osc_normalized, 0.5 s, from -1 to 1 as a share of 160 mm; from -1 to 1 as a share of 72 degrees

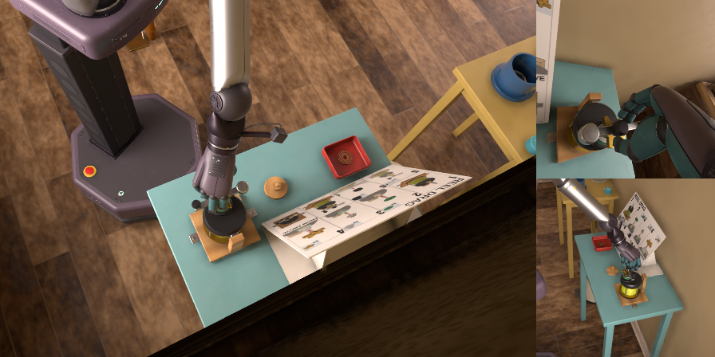R 525 -173 1001, -2 2 -100, 38 -92 -2, 28, tips 15 25 124, 24 68 126, 7 68 125, -10 40 64, -22 39 57. Base. Camera 686 -430 1891, -10 36 -93, 83 55 12

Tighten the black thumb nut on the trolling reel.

[-0.004, -0.007, 0.002, -0.003, 0.001, 0.498, 0.41, 0.000, 0.000, 0.000, 0.000, 0.000, 0.000, 0.000, 0.000, 0.000, 0.000, 0.003, 0.006, -0.001, -0.001, 0.013, 0.000, 0.000, 0.000]
